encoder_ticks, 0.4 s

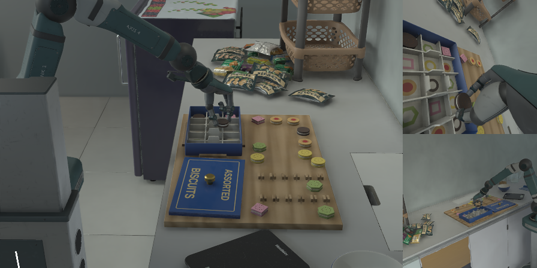R joints 67 11 114 16 -19, 268 -489 97, -16 -13 -98, 61 -79 0, 18, tips 16 24 125, 16 70 125, 6 44 70. Torso joints 535. Base. Camera -1228 -470 783, 90 3 -44, 2 -100 -1
2814,2177,3347,2228,1833,18,16,24,125,16,70,125,6,44,70,535,0,0,2048

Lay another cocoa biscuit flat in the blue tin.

2742,2207,3358,2187,1836,3,16,27,124,16,67,125,6,44,70,535,0,0,2048
